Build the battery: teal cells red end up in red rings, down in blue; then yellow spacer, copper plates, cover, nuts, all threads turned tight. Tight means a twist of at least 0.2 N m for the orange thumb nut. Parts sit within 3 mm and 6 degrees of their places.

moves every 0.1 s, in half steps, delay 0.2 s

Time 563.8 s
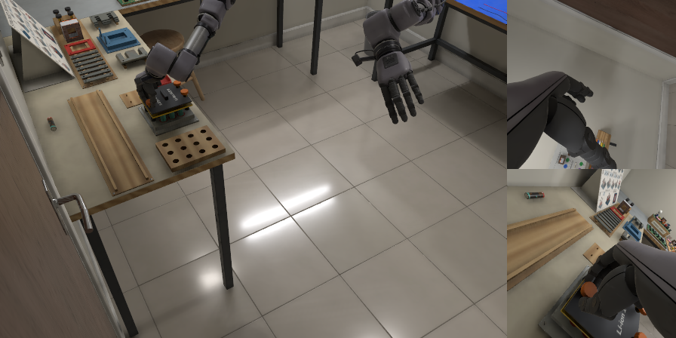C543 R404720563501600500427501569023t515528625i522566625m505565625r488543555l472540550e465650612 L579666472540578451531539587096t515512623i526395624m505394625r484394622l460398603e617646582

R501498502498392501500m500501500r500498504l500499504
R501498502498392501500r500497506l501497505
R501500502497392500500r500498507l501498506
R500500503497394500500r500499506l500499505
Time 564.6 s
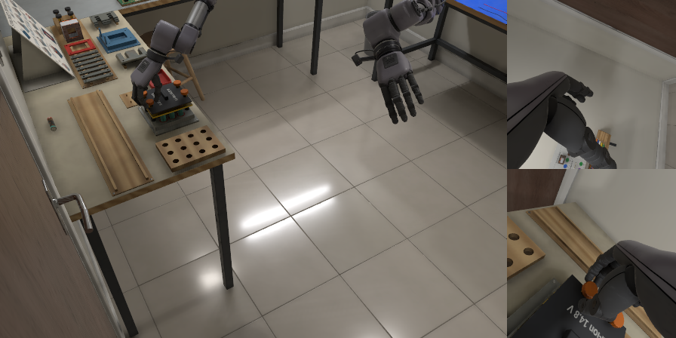C543 R404720563500600501439500420027t515526624i522568625m505568625r489540565l473538559e455642649 L579666472540578451531539587096t515512623i526395624m505394625r484394622l460398603e617646582

R498500501500414497500
R497498500500414497500
R499498498500412497500
R499496498500404497500
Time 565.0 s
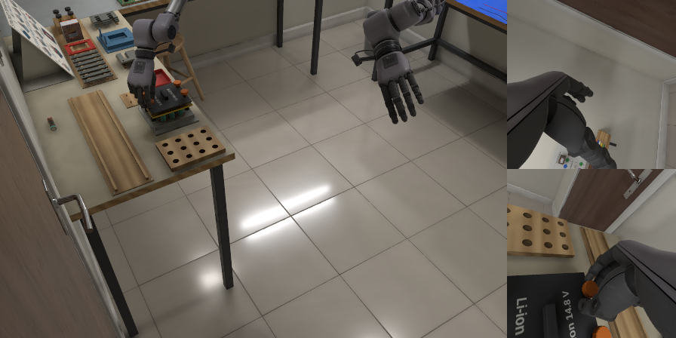C543 R404721564499600501500501400027t515526624i522568625m505568625r489540566l473538559e439635648 L579666472540578451531539587096t515512623i526395624m505394625r484394622l460398603e617646582

R499496498499398496500
R499496498499394496500
R499498498500394497500
R500498497502392499500
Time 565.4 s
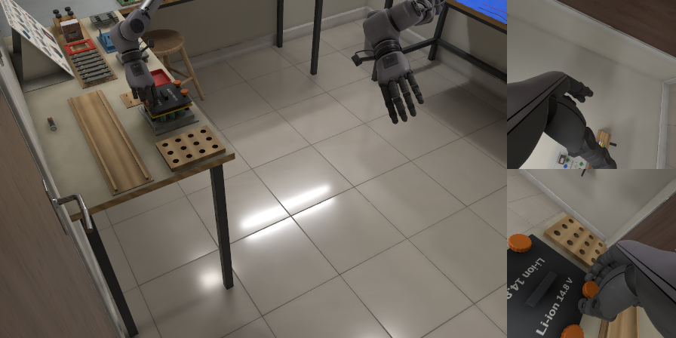C543 R404721564499600500559501420027t515526624i522568625m505568625r489540566l473538559e432634637 L579666472540578451531539587096t515512623i526395624m505394625r484394622l460398603e617646582

R500498497503394498500
R502496499503408498500
R503496498503428498500
R501498502504458499500
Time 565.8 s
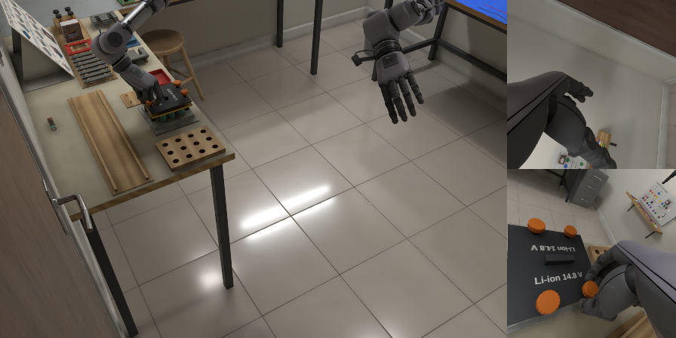C543 R403721564499600499599501486027t515526624i522568625m505568625r489540566l473538559e432636611 L579666472540578451531539587096t515512623i526395624m505394625r484394622l460398603e617646582

hold
hold
hold
R500498497t500502500
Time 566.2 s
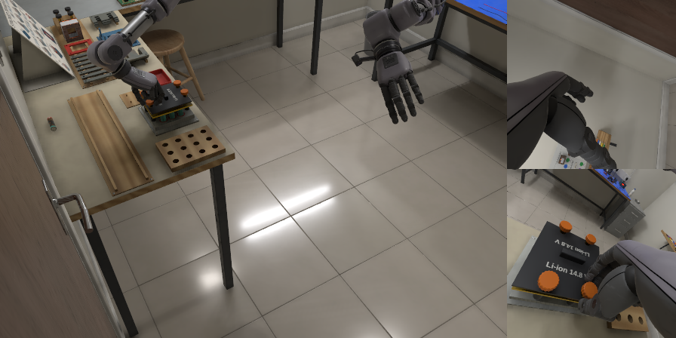C543 R403720563500600500598500521027t515526624i522568625m505568625r489540566l473538559e434635599 L579666471540578451531539587096t515512623i526395624m505394625r484394622l460398603e617646582

R500498497500504500500t500505500i500496500m500496500
R502498499500508500500t500505500
R501500502500514500500t500505500i500496500m500496500
R501502502500532500500t500500499i500495500m500495500
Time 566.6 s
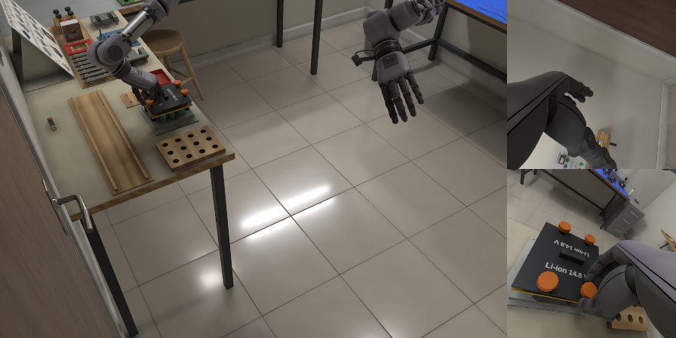C543 R404720563500600500598500519023t515528625i522566625m505566625r489540566l473538559e434635600 L579666471540578451531539587096t515512623i526395624m505394625r484394622l460398603e617646582

R500500500500554500500t501504499i500499500m500499500
R500502503500582500500t501509498i500498499m500499499r500500498l500500499
R498502501498604501500t501512497i500498498m500498498r500500497l500500497
R501500502497614500500t501510498i500496499
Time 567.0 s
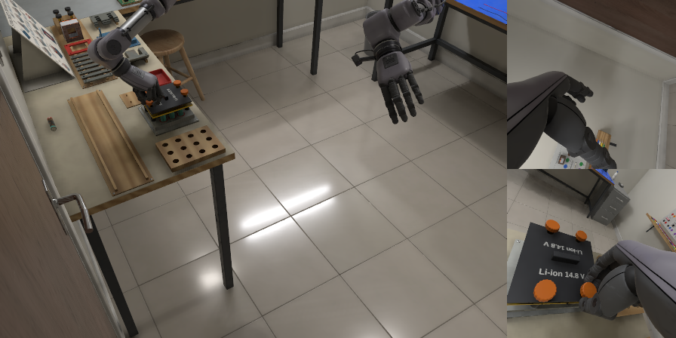C543 R404720563500600500600500496021t515528624i522564626m505563626r489540566l473538559e433635607 L579666471540578451531539587096t515512623i526395624m505394625r484394622l460398603e617646582

R504500502497616500500t502508498i500495499m500495499r500500497
R503500500499608498500r500500497l500500498
R503500500497602500500l500500498
R503500500498598501500m500496498r500500497l500500498
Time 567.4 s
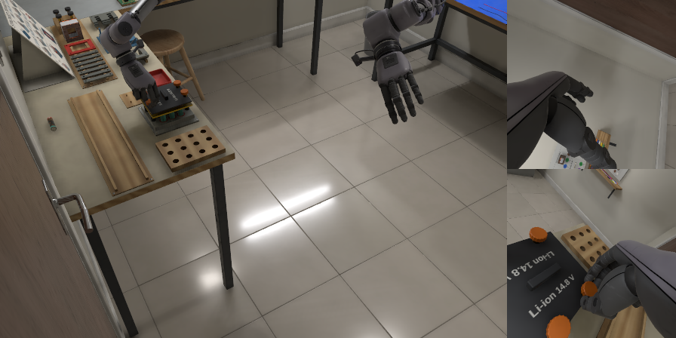C543 R404720563499600501565501424019t514531624i522565625m505564625r489540563l473538556e432634634 L579666472539578451531539587096t515512623i526395624m505394625r484394622l460398603e617646582

R504500499498590501500l500501498
R504500499498588501500r500501497l500501498
R503500498497586502500
R503500498497586502500r500501498l500501498
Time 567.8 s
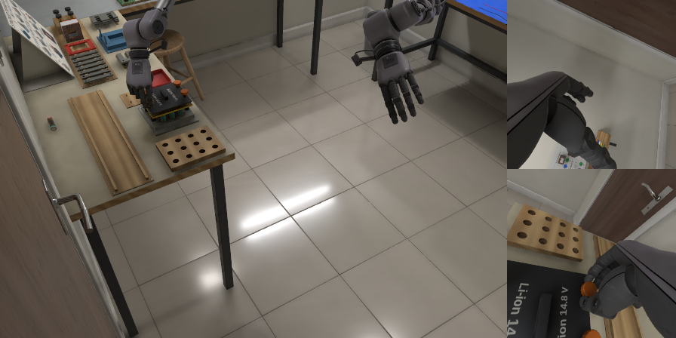C543 R404720563501600502499502400019t514530624i522565625m505564625r489540559l473538554e441636648 L579666472540578451531539587096t515512623i526395624m505394625r484394622l460398603e617646582

R503500498500588503500
R503500498501596502500
R502500496501604502500r500502499l500501499
R502500496500608503500
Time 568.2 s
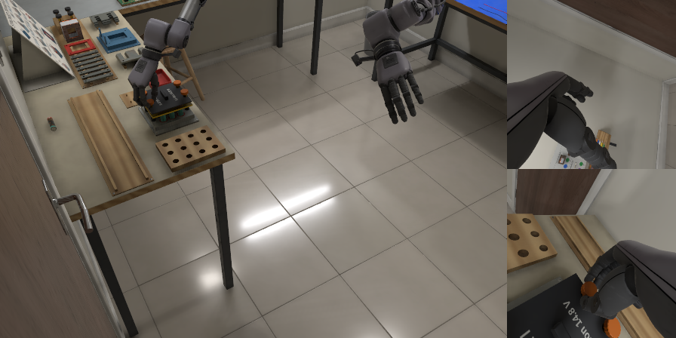C543 R404720563501600500439501421019t514531624i522565625m505564625r488541557l472539552e456643648 L579666472540578451531539587096t515512623i526395624m505394625r484394622l460398603e617646582

R500500497500614503500
R499500496501614502500
R499500496503616500500
R499500496503614500500
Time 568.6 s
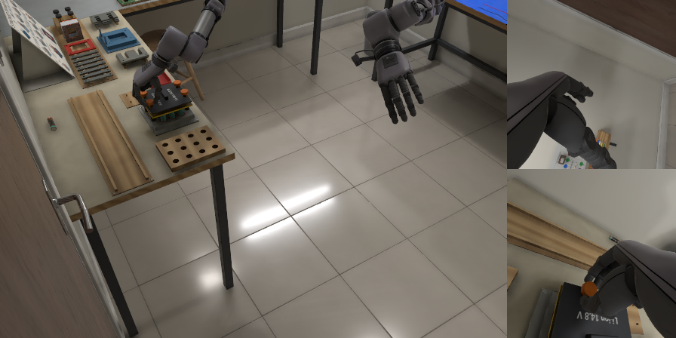C543 R404720563501600499400501501019t515531624i522565625m505564625r488543556l472540551e468650629 L579666472540578451531539587096t515512623i526395624m505394625r484394622l460398603e617646582

R498500497503616500500
R499500498503616500500
R499498498502610499500
R499498498502590499500
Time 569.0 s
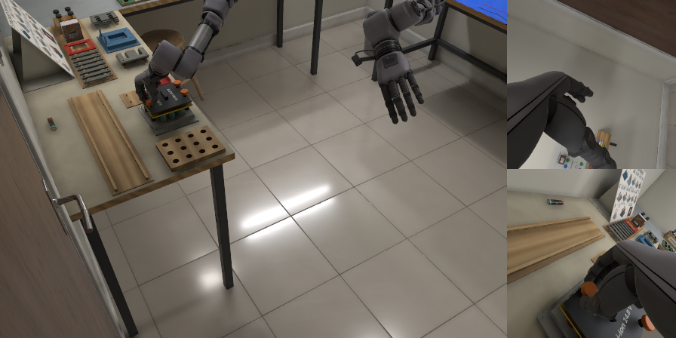C543 R404720563500600499436501577019t514530624i522565625m505564625r488543556l472540551e463649606 L579666472540578451531539587096t515512623i526395624m505394625r484394622l460398603e617646582

R499498498503568498500
R500498500503536498500
hold
hold
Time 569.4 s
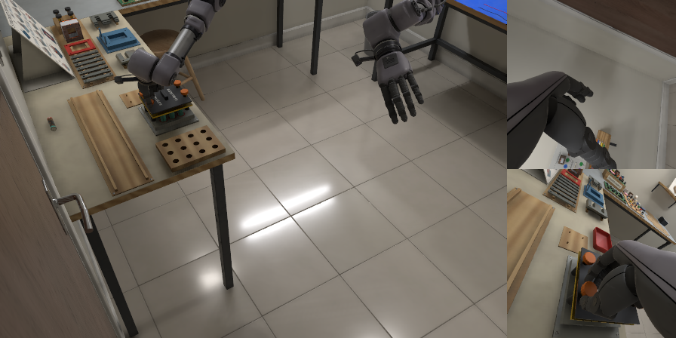C543 R404720563500600500490500599019t515531624i522565625m505564625r488543556l472540551e455644595 L579666472540578451531539587096t515512623i526395624m505394625r484394622l460398603e617646582

hold
R500500500500496500500t502506499i500496499m500497499
R500500500500490500500t500502500i500499500m500499500
R500498500500474500500t500499500i500501500m500501500
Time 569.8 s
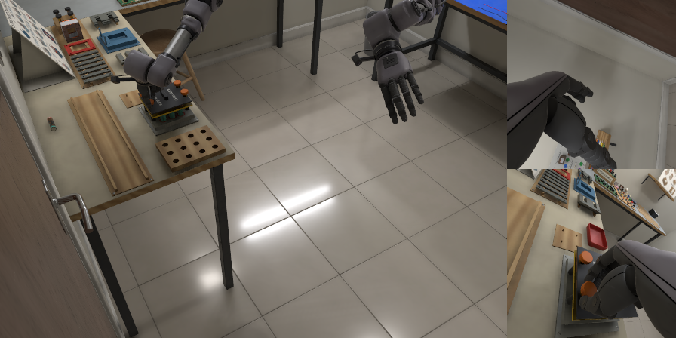C543 R404720563501600500492500600019t515530624i522565625m505564625r488543556l472540551e455644595 L579666472540578451531539587096t515512623i526395624m505394625r484394622l460398603e617646582

R499500498500452500500
R502502499498422501500t500499500i500501500m500501500
R502500499498398501500t500499500i500501500m500501500
R503500500500386500500t500498500i500502500m500502500
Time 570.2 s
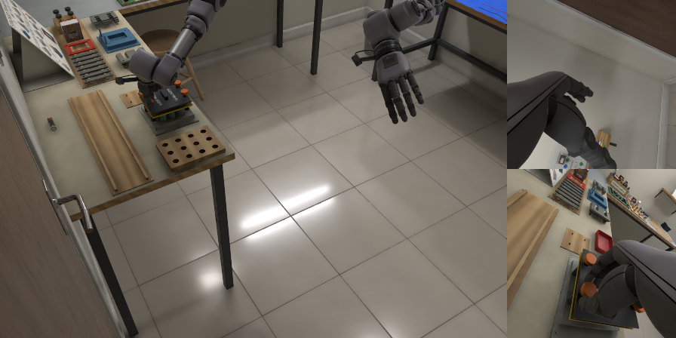C543 R404720562501600500465500593023t515529624i522566625m505566625r488543556l472540551e461647602 L579666472540578451531539587096t515512623i526395624m505394625r484394622l460398603e617646582

R503500500498386501500
R503500500498386501500i500501500
R501500502498388501500t500499500r500499502l500499502
R501500502497384500500t500499500r500499505l500499504
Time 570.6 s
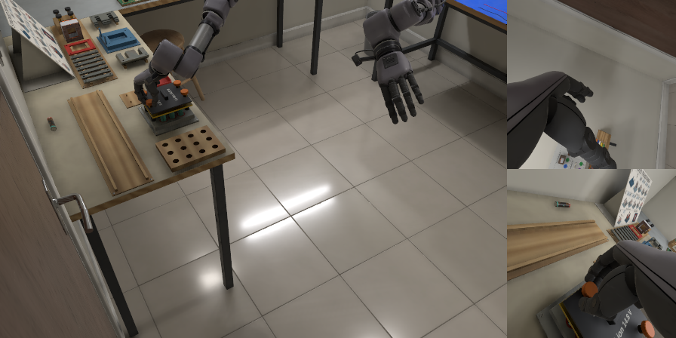C543 R404720562501600500411501545026t515527625i522568625m505568625r488543556l472540551e468651619 L579666471540578451531539587096t515512623i526395624m505394625r484394622l460398603e617646582

R500500503497386500500r500499505l500499504
R500500503497392500500t500499500r500499505l500499505
R500500500497394500500r500499505l500499504
R498498501497404500500r500499504l500499504
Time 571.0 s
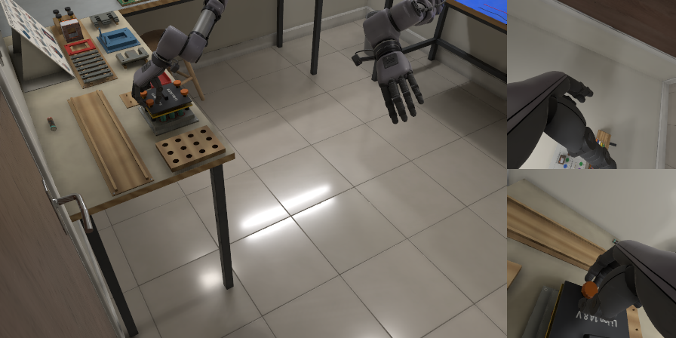C543 R405720563500600501407501463027t515526624i522568625m505568625r488542560l473539554e465648640 L579666472540578451531539587096t515512623i526395624m505394625r484394622l460398603e617646582

R498498501497414500500r500499503
R498500501499416498500
R498500501500414497500
R497498500500416497500
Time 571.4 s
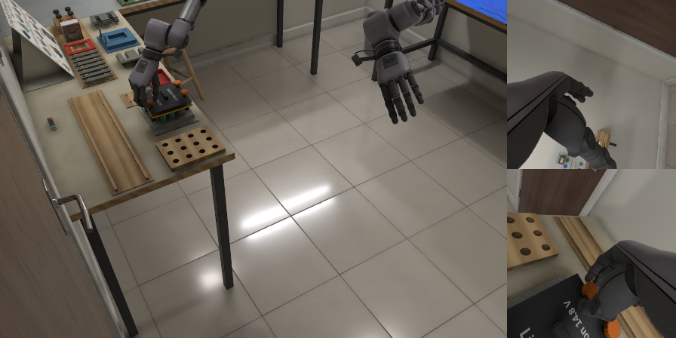C543 R405720563499600501456500410028t515526624i522568625m505568625r489540565l473538559e453641650 L579666472540578451531539587096t515512623i526395624m505394625r484394622l460398603e617646582

R497498500500414497500
R499498498499408496500
R498496497499402496500
R498496497500394497500
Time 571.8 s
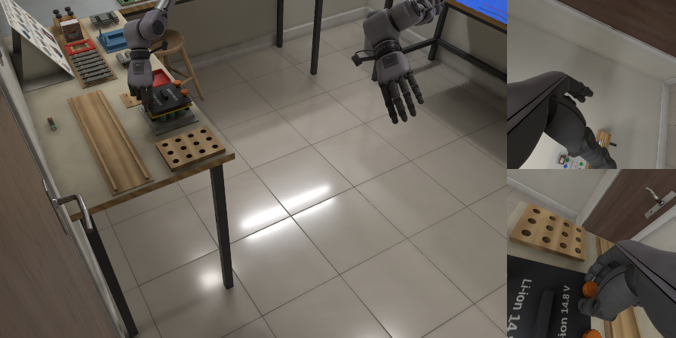C543 R404721564498600501519501402028t515526624i522568625m505568625r489540566l473538559e437635646 L579666472540578451531539587096t515512623i526395624m505394625r484394622l460398603e617646582

R499496498500390497500
R499498498500388497500
R500498497502392496500
R502496496503412498500
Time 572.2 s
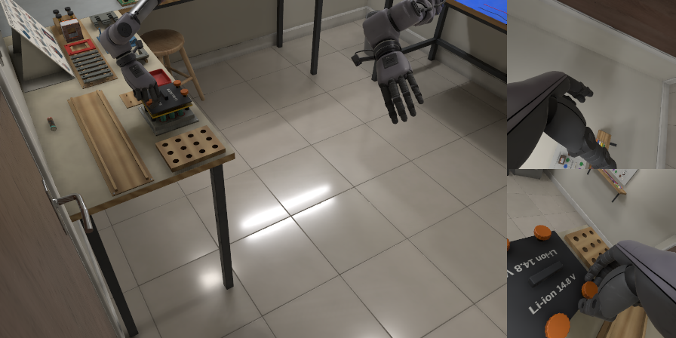C543 R404721564498600500583501444028t515526624i522568625m505568625r489540566l473538559e431635626 L579666472540578451531539587096t515512623i526395624m505394625r484394622l460398603e617646582

R503496498503436498500
R501498502504466499500
R502498499503488500500
hold
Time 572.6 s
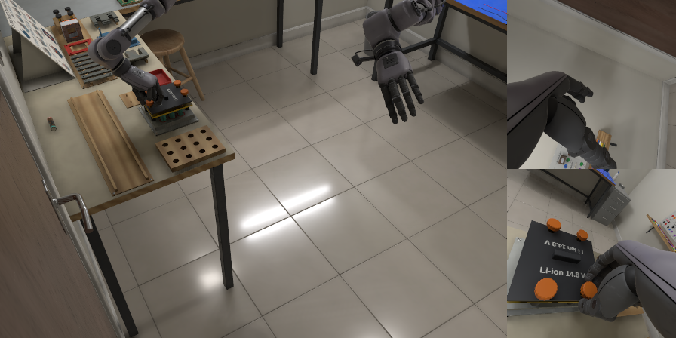C543 R404720563500600499599500510028t515526624i522568625m505568625r489540566l473538559e434635602 L579666472540578451531539587096t515512623i526395624m505394625r484394622l460398603e617646582

hold
R500500500500502500500t500502500i500498500m500498500
R498500501500506500500t500505500i500495500m500495500
R498500501500508500500t500505500i500495500m500495500
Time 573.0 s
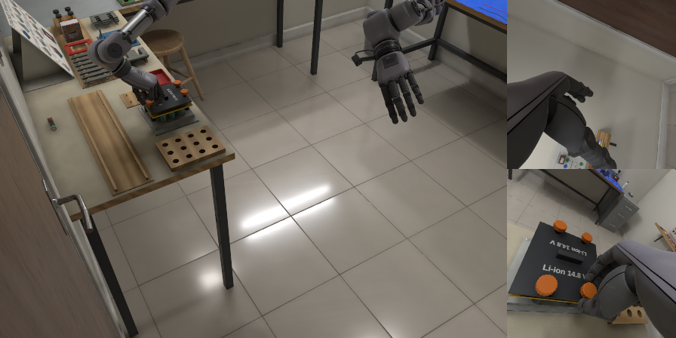C543 R404720563500600500599500513028t515526624i522568625m505568625r489540566l473538559e434635602 L579666472540578451531539587096t515512623i526395624m505394625r484394622l460398603e617646582

R498500501500514500500t500505500i499495500m500495500
R500500500500532500500t500502500i500499500m500499500
R500500500500554500500t501506498i500497499m500498499r500500499l500500499
R500500503500580500500t501509497i500495498m500496498r500500497l500500497
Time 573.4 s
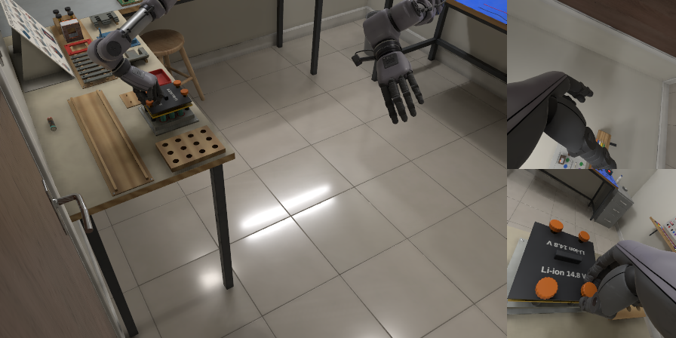C543 R404720563500600500600500503021t515529625i522564626m505564626r489540566l473538559e433635604 L579666471540578451531539587096t515512623i526395624m505394625r484394622l460398603e617646582

R501500502500602500500
R501500502497612500500r500500497
R501500502497614500500t502508498r500500497l500500498
R501500502497610500500l500500498
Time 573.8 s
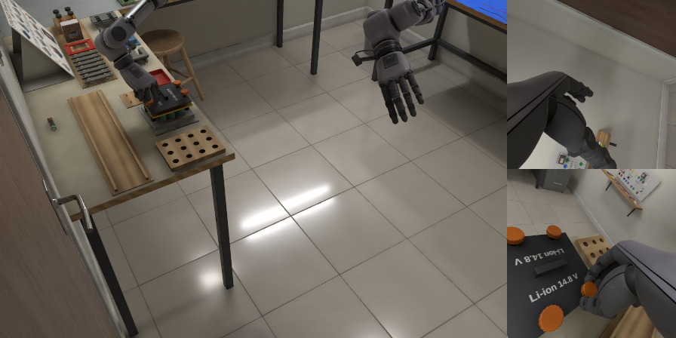C543 R404720563499600501582501443019t514530624i522564625m505564625r489540563l473538556e431635622 L579666472540578451531539587096t515512623i526395624m505394625r484394622l460398603e617646582

R501500502498600501500r500500497l500500498
R503500500498592501500r500501497l500501498
R502500499498590501500
R502500499498586501500t502507498r500501498l500501498
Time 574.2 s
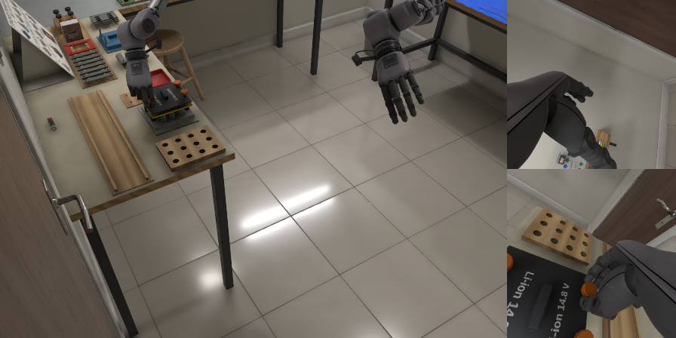C543 R404720563500600501508501400019t515530624i522565625m505564625r489540559l473538554e439635647 L579666471540578451531539587096t515512623i526395624m505394625r484394622l460398603e617646582

R502500499498584501500
R502500499500584503500
R502500499500588503500r500501499l500501499
R502500499501598502500
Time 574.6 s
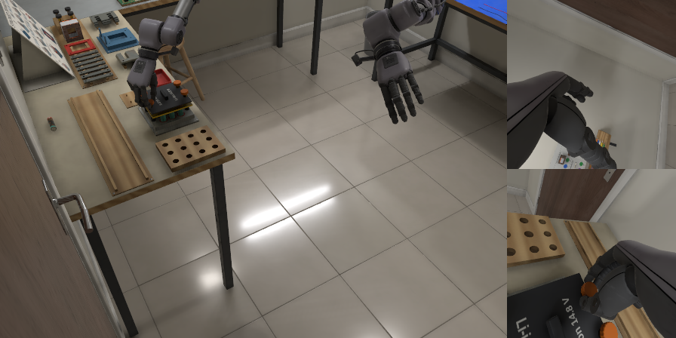C543 R404720563502600500454501411020t515530624i522565625m505564625r488541557l473539552e450640650 L579666472540578451531539587096t515512623i526395624m505394625r484394622l460398603e617646582

R500500497501606502500
R500500497502612503500
R500500497502616503500
R500500497501614502500
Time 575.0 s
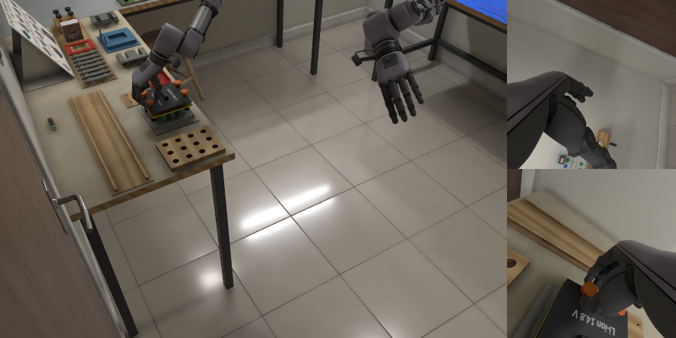C543 R404720563501600499406501467020t515530624i522565625m505564625r488542556l472540551e464647642 L579666472540578451531539587096t515512623i526395624m505394625r484394622l460398603e617646582

R499500498503616500500
R499500498503618500500
R499500498503616500500
R499498498503616498500
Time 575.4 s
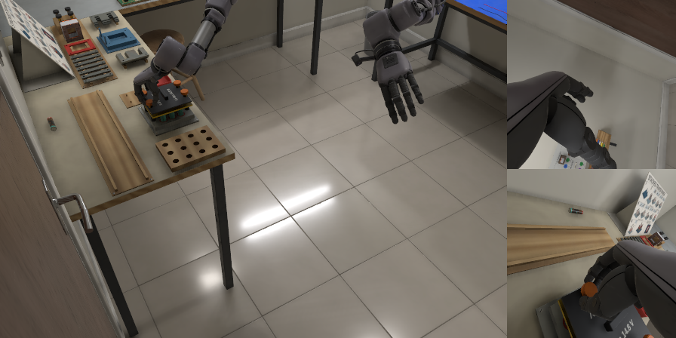C543 R404721563500600499413501550019t515530624i522564625m505563625r488542556l472540551e468651621 L579666472540578451531539587096t515512623i526395624m505394625r484394622l460398603e617646582

R499498498503608498500
R499498498504592499500
R500498500502564499500
R500498500502534499500
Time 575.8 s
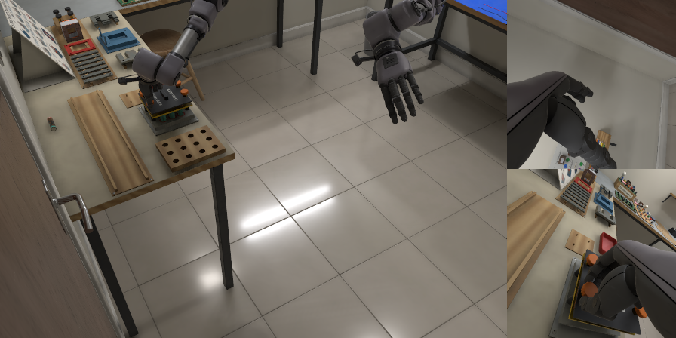C543 R404721563500600499485501599019t515530624i522564625m505564625r488542556l472540551e456645597 L579666472540578451531539587096t515512623i526395624m505394625r484394622l460398603e617646582

hold
hold
hold
R500498500500498500500t501506499i500497499m500497499
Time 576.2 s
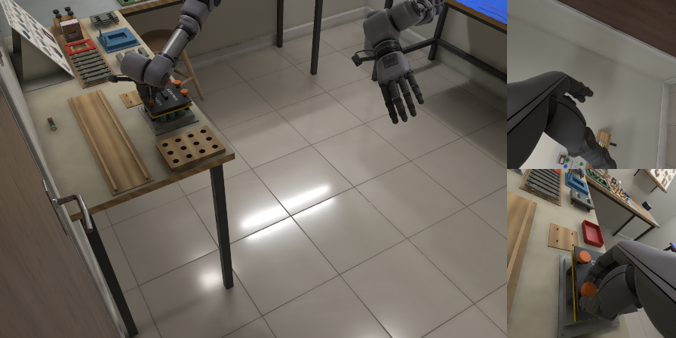C543 R404721563500600500500500600020t515530624i522564625m505564625r488542556l472540551e454643594 L579666472540578451531539587096t515512623i526395624m505394625r484394622l460398603e617646582

R500498500500492500500t500502500i500499500m500499500
R502500499500472500500t500499500i500501500m500501500
R500500497500450500500
R500500500500420500500t500499500i500501500m500501500
R500500500500396500500t500499500i500501500m500501500
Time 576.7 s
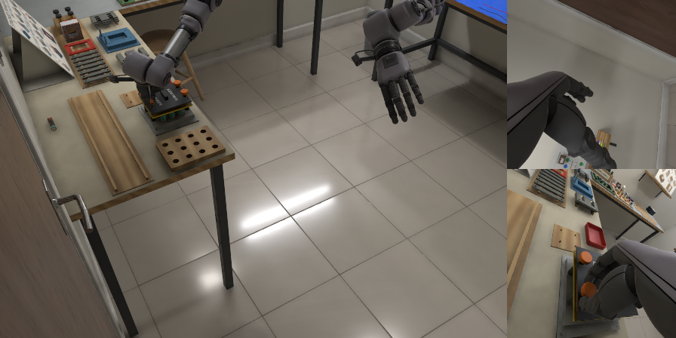C543 R404720563500600500490500600021t515529624i522565625m505564626r488542556l472540551e455644595 L579666472540578451531539587096t515512623i526395624m505394625r484394622l460398603e617646582

R503502500498388501500t500498500i500502500m500502500
R503502500498384501500
R503500500498384501500i500501500
R501500502498386501500r500499503l500499503
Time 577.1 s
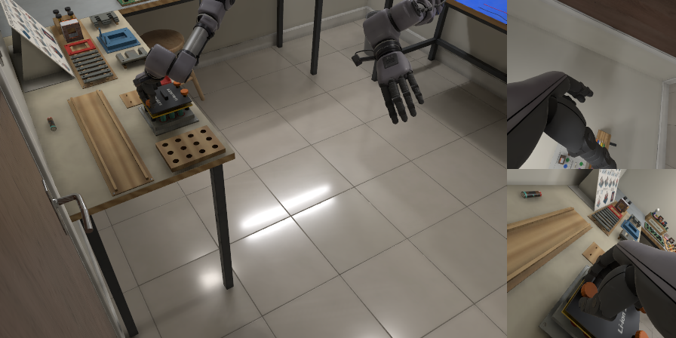C543 R404720563501600500428500569024t515527624i522567625m505566626r488542556l472540551e465650611 L579666471540578451531539587096t515512623i526395624m505394625r484394622l460398603e617646582

R501500502497384500500r500499505l500498505
R501500502497386500500r500499505l501498505
R500500503497388500500t500499500r500499506l500499504
R500500503497392500500r500499505l500500503
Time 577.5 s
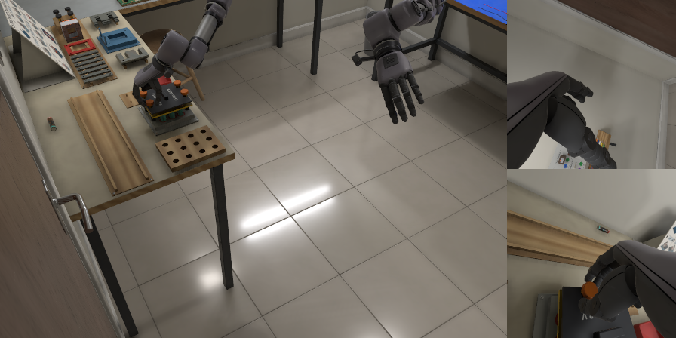C543 R404721563500600501401501489027t515526624i522568625m505567626r488541559l473539554e467649634 L579666472540578451531539587096t515512623i526395624m505394625r484394622l460398603e617646582

R498498501497402500500
R498498501499408498500
R498500501499414498500l500500501
R497500502499416498500
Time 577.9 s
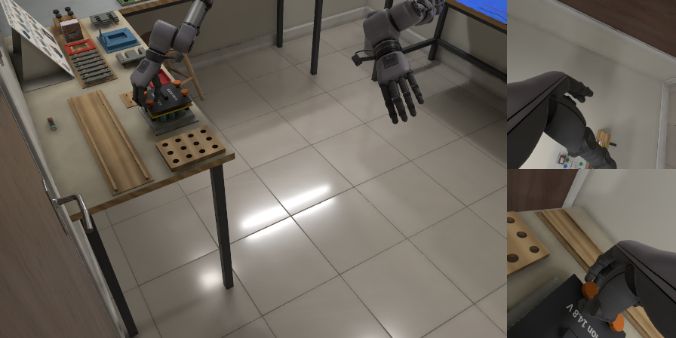C543 R404721563499600501447500415027t515526624i522568625m505568626r489540565l473538559e453641649 L579666472540578451531539587096t515512623i526395624m505394625r484394622l460398603e617646582

R498500501500416497500
R497498500500412497500
R499498498499404496500
R499496498499400496500
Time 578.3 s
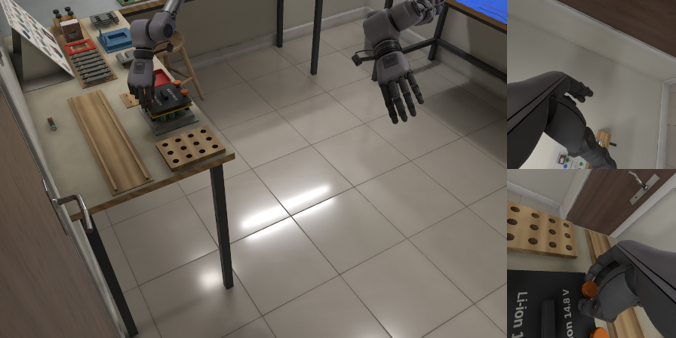C543 R404721564498600501508501400028t515526624i522568625m505568626r489540565l473538559e438635647 L579666472540578451531539587096t515512623i526395624m505394625r484394622l460398603e617646582

R498496497500392497500
R498498497500386497500
R499498498502386496500
R500496497503388498500
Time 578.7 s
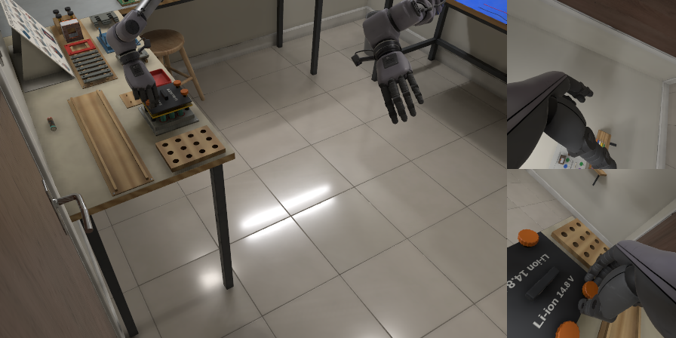C543 R404721564498600500569501427028t515526624i522568625m505568626r489540565l473538559e432634633 L579666472540578451531539587096t515512623i526395624m505394625r484394622l460398603e617646582

R502496496503408498500
R503496498503434498500
R501498502503466498500
Rr500500501
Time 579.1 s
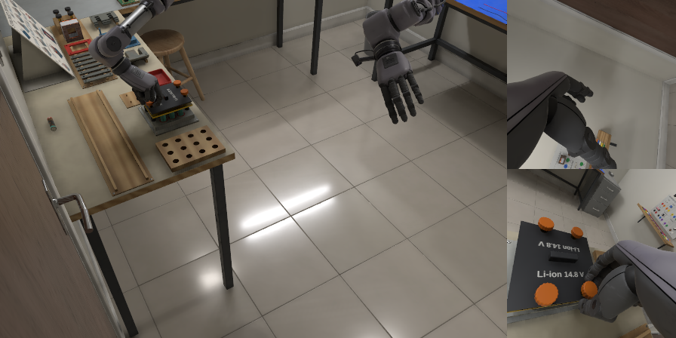C543 R404721563500600499600500503028t515525624i522568625m505568626r489540565l473538559e433635603 L579666471540578451531539587096t515512623i526395624m505394625r484394622l460398603e617646582

hold
hold
Rt500502500i500498500m500497500
R500498500500504500500t500504500i500495500m500494500
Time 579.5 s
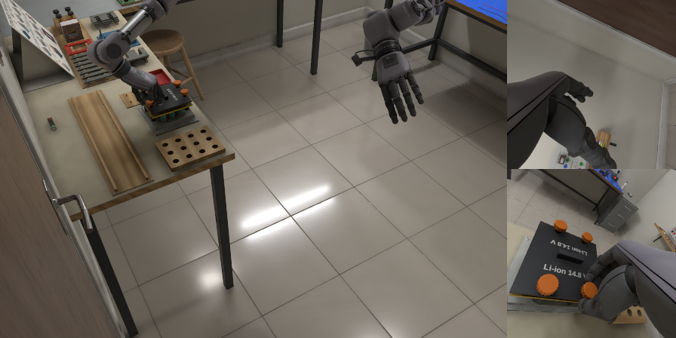C543 R404720563501600500599500512028t515526624i522568625m505568626r489540566l473538559e433635601 L579666472540578451531539587096t515512623i526395624m505394625r484394622l460398603e617646582

R500498500500508500500t500504500i500495500
R500500500500514500500t500504500i499495500m500494499
R500500500500532500500t500501500i500499500m500498499
R500500500500554500500t501505499i500497499m500497498r500500498l500500499
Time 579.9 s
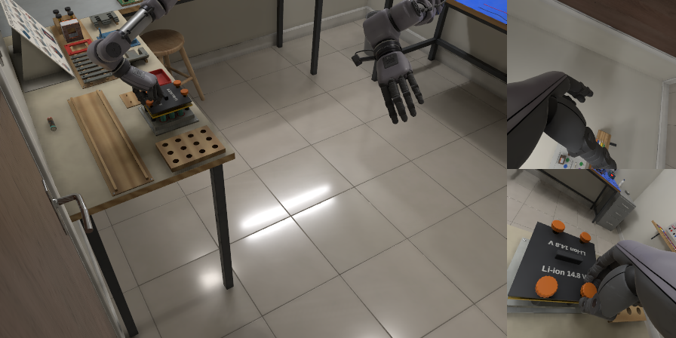C543 R404720563501600500600499507021t515528624i522564626m505563626r489540566l473538559e433635603 L579666472540578451531539587096t515512623i526395624m505394625r484394622l460398603e617646582

R498502501501582502500t501509498i500496498m500496498r500500497l500500497
R500502503500604500500
R501500502498614501500i500494499m500494499r500500497
R501500502498616501500r500500497l500500498
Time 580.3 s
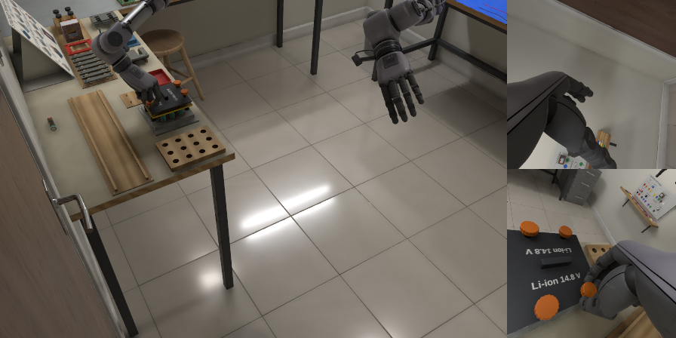C543 R404721563500600501592501461020t515529624i522564625m505563625r489540564l473538557e432636615 L579666471540578451531539587096t515512623i526395624m505394625r484394622l460398603e617646582

R501500502497606500500m500494498l500500498
R502502503497602500500r500500497l500500498
R502502503498596501500l500501498
R501502502498590501500
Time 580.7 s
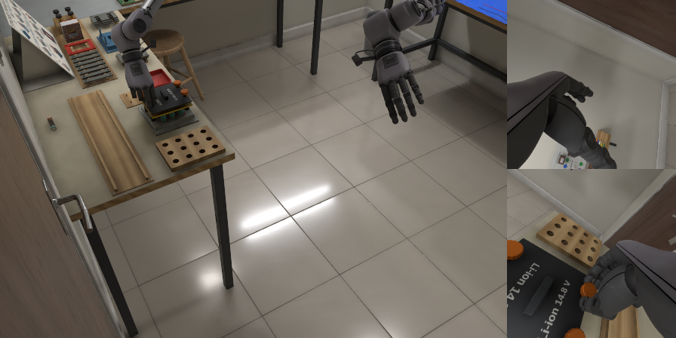C543 R404720563500600501534501406019t514529624i522564626m505563626r489540561l473538555e433634641 L579666471540578451531539587096t515512623i526395624m505394625r484394622l460398603e617646582

R503502500498584501500t502508498r500501497l500501498
R503500500498584501500
R503502500498586501500
R503502500501590502500r500501499l500501498
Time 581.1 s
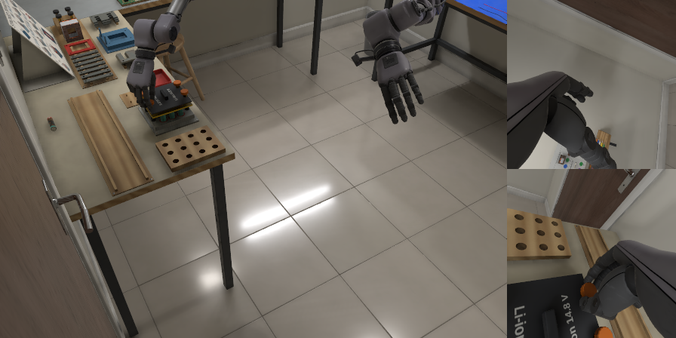C543 R404720563501600500469501405019t514529624i522564626m505563626r488541558l473539553e446638650 L579666471540578451531539587096t515512623i526395624m505394625r484394622l460398603e617646582

R504502499501598502500
R503502498501608502500
R502502499501612502500
R502502499501614502500
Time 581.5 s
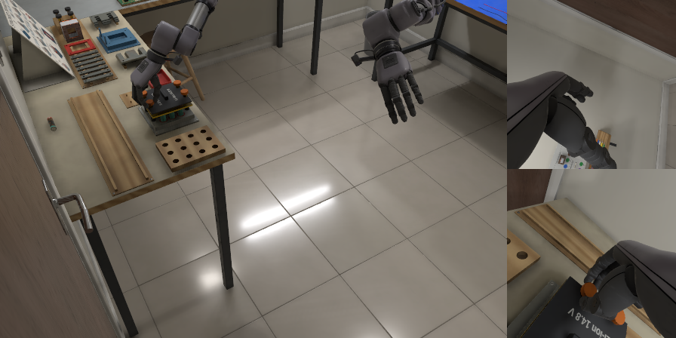C543 R404720563501600500410501457019t515529624i522564626m505563626r488542556l472540551e464647642 L579666472540578451531539587096t515512623i526395624m505394625r484394622l460398603e617646582

R502502499501618502500
R500500497503616500500
R500500497503614500500
R500500497503614500500
